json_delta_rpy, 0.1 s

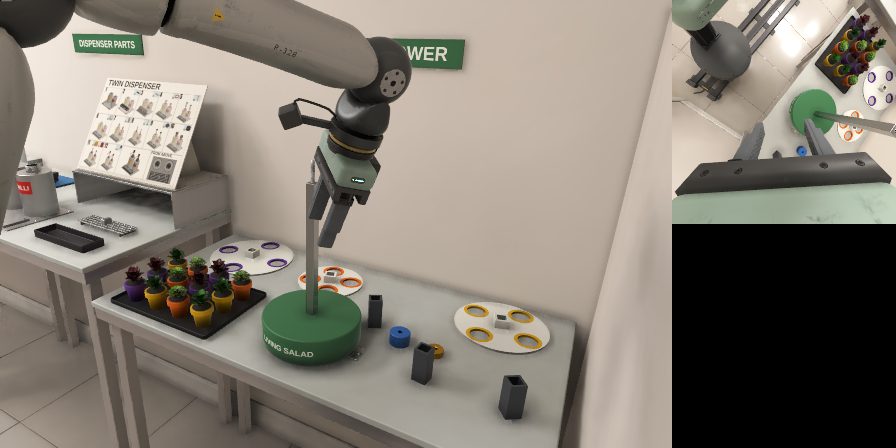R 477 -153 324, 2 35 -94, 70 67 26, 57. Base. Camera -58 -470 560, 82 45 -35, 49 -87 2

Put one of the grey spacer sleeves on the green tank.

{"arm": {"position": {"x": 9.6, "y": -9.6, "z": -14.3}, "rotation": {"roll": 2.7, "pitch": 1.1, "yaw": -6.1}}}
